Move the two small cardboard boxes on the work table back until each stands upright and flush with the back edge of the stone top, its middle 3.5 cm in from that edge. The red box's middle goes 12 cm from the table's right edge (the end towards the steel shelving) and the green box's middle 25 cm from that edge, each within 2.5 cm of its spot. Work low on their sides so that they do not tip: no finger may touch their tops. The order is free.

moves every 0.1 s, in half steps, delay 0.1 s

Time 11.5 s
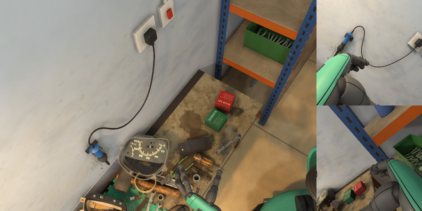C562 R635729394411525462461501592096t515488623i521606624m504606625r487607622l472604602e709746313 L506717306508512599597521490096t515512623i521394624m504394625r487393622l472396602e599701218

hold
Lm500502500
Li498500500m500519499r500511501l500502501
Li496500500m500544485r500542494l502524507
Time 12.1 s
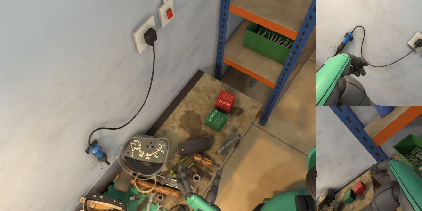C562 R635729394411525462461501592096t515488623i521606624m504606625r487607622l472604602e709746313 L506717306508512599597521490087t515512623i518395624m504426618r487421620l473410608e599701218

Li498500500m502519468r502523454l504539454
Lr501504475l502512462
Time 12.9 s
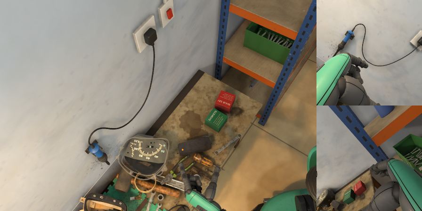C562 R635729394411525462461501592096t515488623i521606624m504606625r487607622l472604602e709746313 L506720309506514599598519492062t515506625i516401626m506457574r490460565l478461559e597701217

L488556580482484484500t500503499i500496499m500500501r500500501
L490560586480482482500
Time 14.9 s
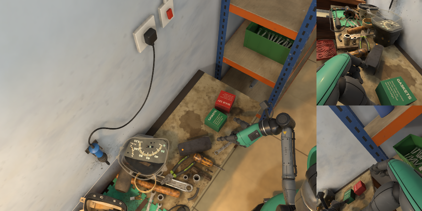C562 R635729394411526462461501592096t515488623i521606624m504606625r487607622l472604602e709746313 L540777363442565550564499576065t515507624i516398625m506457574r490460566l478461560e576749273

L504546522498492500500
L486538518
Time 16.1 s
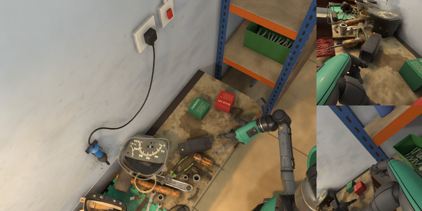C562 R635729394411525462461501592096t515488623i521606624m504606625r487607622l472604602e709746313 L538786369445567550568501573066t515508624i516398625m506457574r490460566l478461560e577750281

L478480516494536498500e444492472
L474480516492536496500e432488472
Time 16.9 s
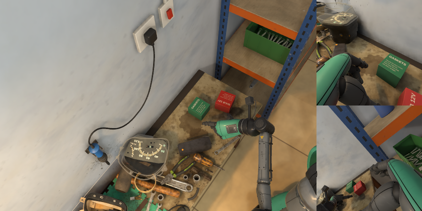C562 R635729394411525462461501592096t515488623i521606624m504606625r487607622l472604602e709746313 L527778376478575562596504529066t515508624i516398625m506457574r490460566l478461560e555744269

L454494508496536496500
L450498508498536496500e434454472
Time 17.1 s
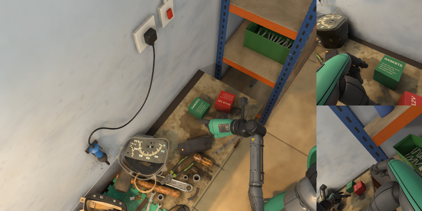C562 R635729394411525462461501592096t515488623i521606624m504606625r487607622l472604602e709746313 L523778377488577563599503516066t515508624i516398625m506457574r490460566l478461560e549741266

L450502508500538494500
L452508508500538494500
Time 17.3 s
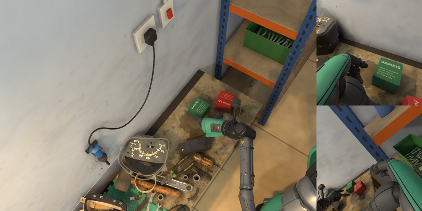C562 R635729394411525462461501592096t515488623i521606624m504606625r487607622l472604602e709746313 L518778378497577563600501503066t515508624i516398625m506457574r490460566l478461560e542736264

L454512508500536494500
L456514508502536494500
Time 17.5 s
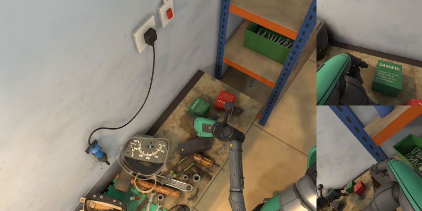C562 R635729394411525462461501592096t515488623i521606624m504606625r487607622l472604602e709746313 L514779379508577563599499489066t515508624i516398625m506457574r490460566l478461560e536731261

L460516510504536494500
L462518510504536494500e442438516
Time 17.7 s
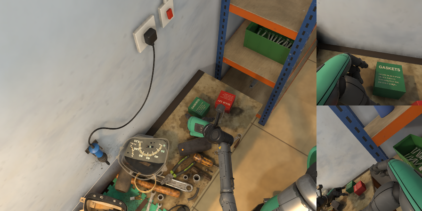C562 R635729394411525462461501592096t515488623i521606624m504606625r487607622l472604602e709746313 L510780380518576562597497475066t515508624i516398625m506457574r490460566l478461560e530725261

L466520510502534494500
L472516508502528496500
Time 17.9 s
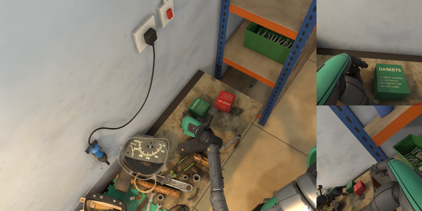C562 R635729394411526462461501592096t515488623i521606624m504606625r487607622l472604602e709746313 L506782382528575560593496463066t515508624i516398625m506457574r490460566l478461560e525719262

L478510506500520498500
L486506502500512500500
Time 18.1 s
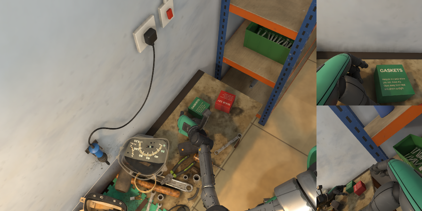C562 R635729394411526462461501592096t515488623i521606624m504606625r487607622l472604602e709746313 L504784383534574558589495454066t515508624i516398625m506457574r490460566l478461560e519713266

hold
hold
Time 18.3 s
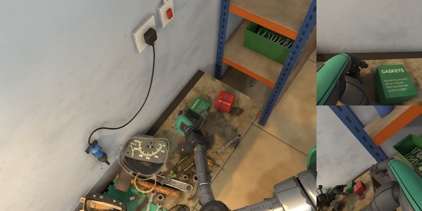C562 R635729394411525462461501592096t515488623i521606624m504606625r487607622l472604602e709746313 L503784383536574556587495451066t515508624i516398625m506457574r490460566l478461560e517710268

L500500500500502498500t500499500
L502504504502510498500t500496501i500503501
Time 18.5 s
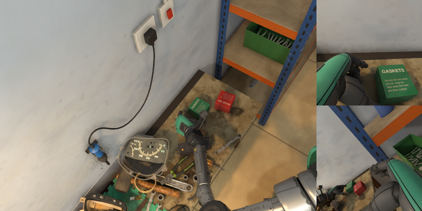C562 R635729394411525462461501592096t515488623i521606624m504606625r487607622l472604602e709746313 L503784383536574556587495451066t515508624i516398625m506457574r490460566l478461560e517710268

L506506510504518498500t500492502i500507502m500500498r500499498l501500498
L510510512504522498500t500499500i499500500m501500500r500499500l501500500
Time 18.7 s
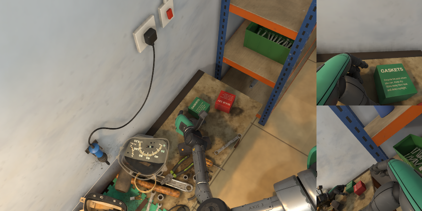C562 R635729394411525462461501592096t515488623i521606624m504606625r487607622l472604602e709746313 L503785383539573555584495447063t515506625i516400626m506457574r490460566l478461560e516709269

L508510514502518498500t500496501i500502501m500500499r500500499l500500499
L510510516502510498500t500503499i500497499m500500501r500500501l500500501
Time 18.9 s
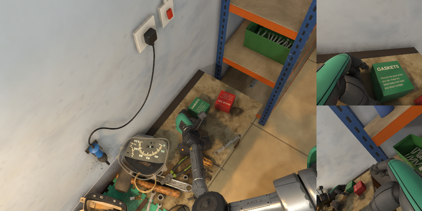C562 R635729394411526462461501592096t515488623i521606624m504606625r487607622l472604602e709746313 L505786385544572553580495440059t515503625i515402626m506457574r490459565l479461559e514706273

L512508516t500499499i500501499
L510506510i500502499r500500501
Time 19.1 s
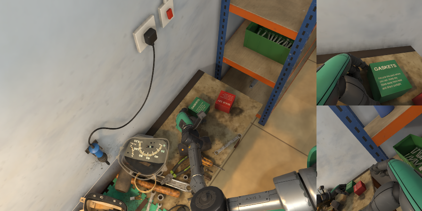C562 R635729394411526462461501592096t515488623i521606624m504606625r487607622l472604602e709746313 L506787387546571552578495438060t515504625i515402626m506457574r490460565l479461559e513705276

Lt500498499i500504499
Lt500498500i500503500
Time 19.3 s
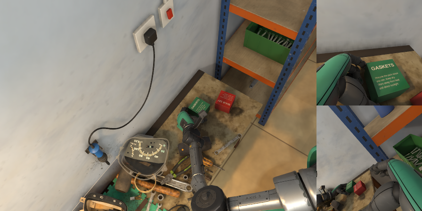C562 R635729394411525462461501592096t515488623i521606624m504606625r487607622l472604602e709746313 L507787388546572552578495438057t515503625i515404625m506457574r490460566l479461559e513707277

Lt500491501i500509501m500500498r500500498l500500499
Lt500495500i500506500m500499500r500500501l501500500
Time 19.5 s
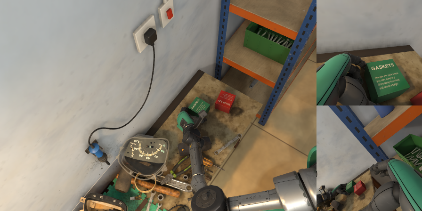C562 R635729394411525462461501592096t515488623i521606624m504606625r487607622l472604602e709746313 L507787387546572552578495438055t516501624i515406625m506457574r490460566l479461560e513707277

Lm500500501r500500501l501500500
Lt499498499i499503499m500500501r500500501l500500501
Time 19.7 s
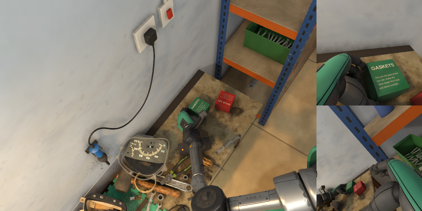C562 R635729394411525462461501592096t515488623i521606624m504606625r487607622l472604602e709746313 L507787388546572552578495438048t516496625i516412625m506456574r490460566l479461559e514707277

Lt499496500i499506500
Lt500495500i500506500
hold
Lt501490500i501509500m500500498r500500498l500500498
Lt500485500i501515500m500500497r500500497l501500497
Lt500484500m500500497
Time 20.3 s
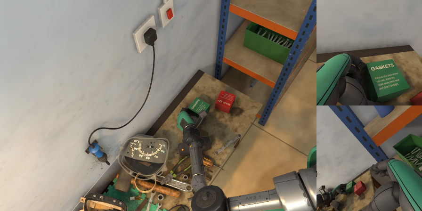C562 R635729394411525462461501592096t515488623i521606624m504606625r487607622l472604602e709746313 L507787387546572552578495438045t515495624i515414625m506456574r490460566l478461560e514707277

L502500500t500483499i501516499m500500497r500500497l501499497
L504500502500492500500m500500497r500500497
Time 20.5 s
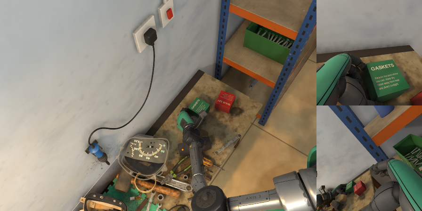C562 R635729394411525462461501592096t515488623i521606624m504606625r487607622l472604602e709746313 L507787388546572552578495438044t515494624i515415625m506456572r490460564l479461557e514707277

L504500502500484500500m500500497l501500498
L504500502500476500500t501484500m500500497r500500497l500500498
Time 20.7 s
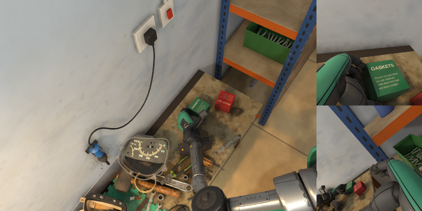C562 R635729394411525462461501592096t515488623i521606624m504606625r487607622l472604602e709746313 L507787388545572553579495440043t515494624i515415625m506456570r490460562l479460556e514708276

L504500502500470500500
L504498502500464500500t502484500m500500497r500500497l500500498
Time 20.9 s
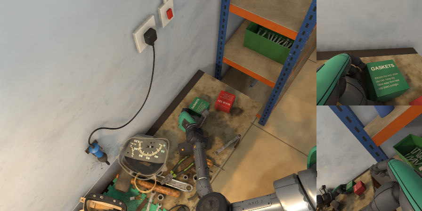C562 R635729394411525462461501592096t515488623i521606624m504606625r487607622l472604602e709746313 L507787388541572557584495446043t514494624i515415625m506456568r490460561l479460555e518714273

L504498502500460500500e566576484
L504498504500462502500m500500497r500499498l500499498
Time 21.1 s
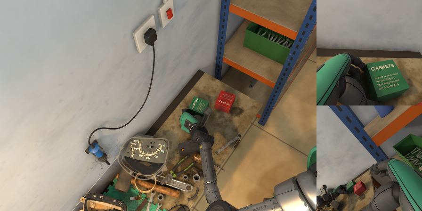C562 R635729394411525462461501592096t515488623i521606624m504606625r487607622l472604602e709746313 L507787388534572561590494457043t515494625i515415625m506456567r490460559l479460554e524722270

L504498504500464502500
L504498504500462500500
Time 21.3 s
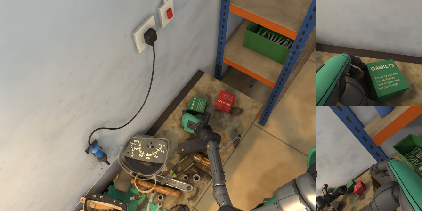C562 R635729394411525462461501592096t515488623i521606624m504606625r487607622l472604602e709746313 L507787389524572565595494470044t515494625i515415625m506456565r491460558l479460553e531729269

L504498504500462500500m500499498r499499499l500499499
L504498504500462500500
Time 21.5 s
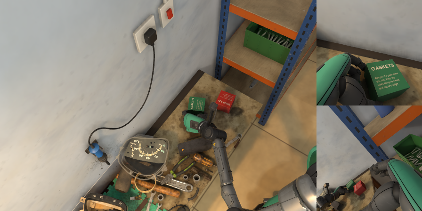C562 R635729394411526462461501592096t515488623i521606624m504606625r487607622l472604602e709746313 L507787389515572568598494484044t515494625i515415625m506456564r491459557l478459552e537735269

L502498502500460502500e554538530
L500498502500460502500t500484499r500498499
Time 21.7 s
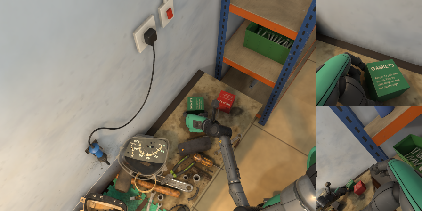C562 R635729394411526462461501592096t515488623i521606624m504606625r487607622l472604602e709746313 L507787389506572569600494497044t515494625i515415625m506455563r490459557l478459551e544740272

L500498504500462502500
L498498504500462500500
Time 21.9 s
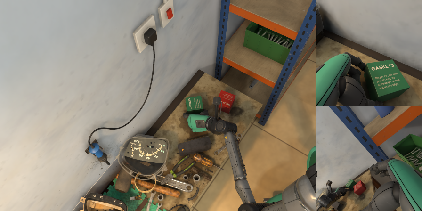C562 R635729394411525462461501592096t515488623i521606624m504606625r487607622l472604602e709746313 L506787389495572569599495512044t515494625i515415625m506455562r490458556l478458551e549743275

L496498502500462500500
L492498500500462500500
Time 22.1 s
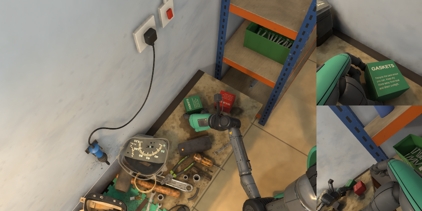C562 R635729394411525462461501592096t515488623i521606624m504606625r487607622l472604602e709746313 L506787389486572568596494526044t515494624i515415625m506455562r490457556l478458551e554746279

L490500498500462502500
L488500498500462502500e522504550
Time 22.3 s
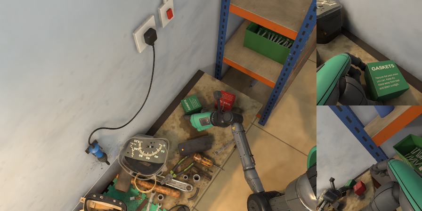C562 R635729394411526462461501592096t515488623i521606624m504606625r487607622l472604602e709746313 L504787389477572565592494539044t515494624i515415625m506455562r490457556l478458551e558747284

L488498498500462500500e516500552
L486498498500462500500
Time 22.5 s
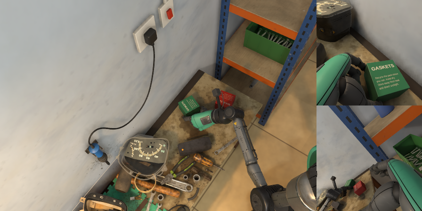C562 R635729394411526462461501592096t515488623i521606624m504606625r487607622l472604602e709746313 L503787389468572561586495551044t515494624i515415625m506455562r490457556l478458551e560748289

L484500496500462500500
L484500494500466502500e500492548
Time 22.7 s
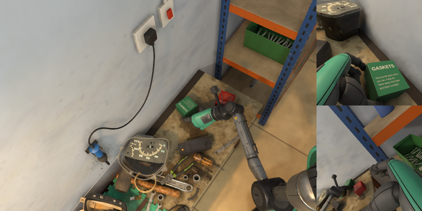C562 R635729394411526462461501592096t515488623i521606624m504606625r487607622l472604602e709746313 L501787388460572556578494563044t515494624i515415625m506455562r490457556l478458551e562747295

L484498494500470502500e492490538
L478498490500482500500
